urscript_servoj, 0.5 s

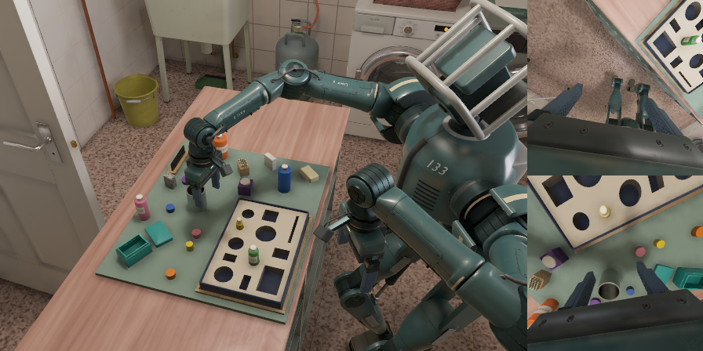R joints 104 24 -114 57 -69 82 -110, 602 -211 123, -1 1 -100, 66 75 0, 73. L joints 126 52 -96 115 -61 101 -116, 362 206 278, 0 0 -100, 0 -100 0, 110. Torso joints 387. Base. Camera 663 706 1024, -17 -71 -68, -97 24 -1
servoj([1.8163, 0.4241, -1.9886, 1.0005, -1.2015, 1.4366, -1.9121]) # right
rq_move(85) # right
servoj([2.1944, 0.9094, -1.6792, 1.9988, -1.0602, 1.7593, -2.0233]) # left
rq_move(0) # left
set_torso([0.387])
set_base([0.000, 0.000, 0.0000])

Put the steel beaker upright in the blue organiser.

servoj([1.7342, 0.4208, -1.9775, 0.7405, -1.2126, 1.4550, -2.1228]) # right
set_base([0.000, 0.000, 0.0003])
